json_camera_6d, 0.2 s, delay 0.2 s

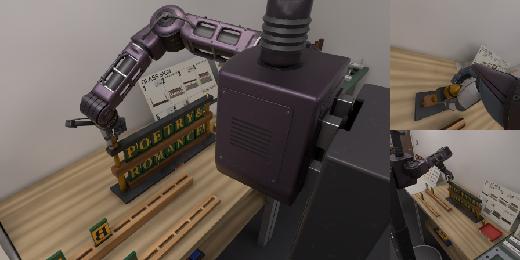R -252 36 819, 1 82 58, -9 -57 81, 37, tips 12 14 104, 20 64 106, 5 64 105, -8 34 55, -18 33 50. Base. Camera 729, -1 -82 -58
{"arm": {"position": [-0.252, 0.036, 0.819], "rotation": [-0.996, 0.064, -0.070, -0.094, -0.573, 0.814], "gripper": 0.037, "thumb": [0.012, 0.014, 0.104], "index": [0.020, 0.064, 0.106], "middle": [0.005, 0.064, 0.105], "ring": [-0.008, 0.034, 0.055], "little": [-0.018, 0.033, 0.050]}, "base": [0.000, 0.000, 0.000]}

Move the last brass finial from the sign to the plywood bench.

{"arm": {"position": [-0.252, 0.036, 0.819], "rotation": [-0.996, 0.064, -0.070, -0.094, -0.573, 0.814], "gripper": 0.028, "thumb": [0.012, 0.018, 0.105], "index": [0.020, 0.058, 0.106], "middle": [0.005, 0.059, 0.105], "ring": [-0.008, 0.034, 0.056], "little": [-0.018, 0.033, 0.050]}, "base": [0.000, 0.000, 0.000]}
